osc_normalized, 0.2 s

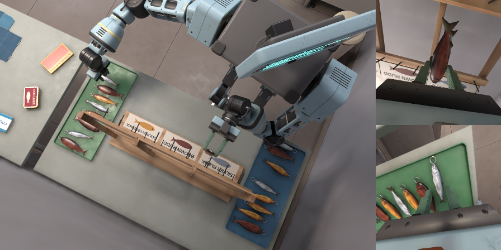R 428 -607 63, 0 1 -100, -100 -7 0, 34. L 459 36 349, 100 6 -2, -6 100 0, 40. Base. Camera 601 25 1447, -15 -11 -98, -59 81 0

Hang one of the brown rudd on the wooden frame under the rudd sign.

[0.000, 0.000, 0.000, -0.003, 0.001, -0.002, 0.38, 0.000, 0.000, 0.000, 0.000, 0.000, 0.000, 0.30, 0.000, 0.000, 0.000]
